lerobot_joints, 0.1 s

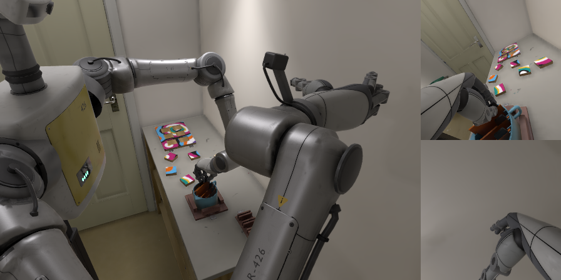R joints 51 49 -6 109 -115 53 -84, 646 -108 734, 24 97 -7, 97 -24 2, 104, tips 9 -10 133, 25 112 135, 7 113 135, -11 113 131. L joints 79 44 -126 89 -82 77 13, 424 332 122, -5 13 -99, 71 -69 -13, 0, tips 18 -46 132, 23 -63 134, 6 -60 132, -11 -67 131. Torso joints 917. Camera 421 -551 917, 2 83 -56, 100 -4 -2
{"right_j1.pos": 51.1, "right_j2.pos": 49.0, "right_j3.pos": -6.4, "right_j4.pos": 109.1, "right_j5.pos": -114.8, "right_j6.pos": 52.6, "right_j7.pos": -83.8, "right_grip.pos": 100, "right_thumb_x.pos": 8.8, "right_thumb_y.pos": -10.0, "right_thumb_z.pos": 133.1, "right_index_x.pos": 24.9, "right_index_y.pos": 112.2, "right_index_z.pos": 134.9, "right_middle_x.pos": 6.5, "right_middle_y.pos": 112.7, "right_middle_z.pos": 135.3, "right_ring_x.pos": -11.4, "right_ring_y.pos": 113.1, "right_ring_z.pos": 131.3, "left_j1.pos": 78.6, "left_j2.pos": 43.9, "left_j3.pos": -126.1, "left_j4.pos": 88.7, "left_j5.pos": -81.9, "left_j6.pos": 77.0, "left_j7.pos": 12.9, "left_grip.pos": 0, "left_thumb_x.pos": 17.9, "left_thumb_y.pos": -45.8, "left_thumb_z.pos": 132.0, "left_index_x.pos": 23.5, "left_index_y.pos": -62.6, "left_index_z.pos": 133.8, "left_middle_x.pos": 5.8, "left_middle_y.pos": -60.3, "left_middle_z.pos": 132.1, "left_ring_x.pos": -11.2, "left_ring_y.pos": -67.0, "left_ring_z.pos": 131.4, "t1.pos": 917.2}

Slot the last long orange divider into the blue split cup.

{"right_j1.pos": 51.1, "right_j2.pos": 49.0, "right_j3.pos": -6.4, "right_j4.pos": 109.1, "right_j5.pos": -114.8, "right_j6.pos": 52.6, "right_j7.pos": -83.8, "right_grip.pos": 100, "right_thumb_x.pos": 8.8, "right_thumb_y.pos": -9.9, "right_thumb_z.pos": 133.1, "right_index_x.pos": 24.9, "right_index_y.pos": 112.2, "right_index_z.pos": 134.9, "right_middle_x.pos": 6.5, "right_middle_y.pos": 112.7, "right_middle_z.pos": 135.4, "right_ring_x.pos": -11.4, "right_ring_y.pos": 113.0, "right_ring_z.pos": 131.4, "left_j1.pos": 78.5, "left_j2.pos": 43.8, "left_j3.pos": -126.1, "left_j4.pos": 88.5, "left_j5.pos": -81.9, "left_j6.pos": 77.0, "left_j7.pos": 12.9, "left_grip.pos": 0, "left_thumb_x.pos": 17.9, "left_thumb_y.pos": -45.5, "left_thumb_z.pos": 131.0, "left_index_x.pos": 23.5, "left_index_y.pos": -63.8, "left_index_z.pos": 133.8, "left_middle_x.pos": 5.8, "left_middle_y.pos": -61.6, "left_middle_z.pos": 132.1, "left_ring_x.pos": -11.2, "left_ring_y.pos": -69.3, "left_ring_z.pos": 131.4, "t1.pos": 917.2}
